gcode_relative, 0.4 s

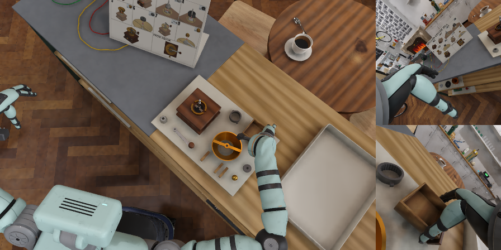R 617 -476 47, 0 0 -100, 88 -47 0, 81, tips 13 -10 103, 18 89 104, 3 90 105. L 445 245 371, 0 0 -100, -100 0 0, 81, tips 13 10 103, 18 -89 104, 3 -90 105. Base. Camera 281 -251 1073, 30 6 -95, 22 -98 0

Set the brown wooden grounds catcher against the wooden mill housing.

T1 G91 G1 X0.0 Y0.1 Z-3.1
T1 M100 (thumb) 0.0 4.9 1.0
T1 M100 (middle) 0.0 -6.0 0.0
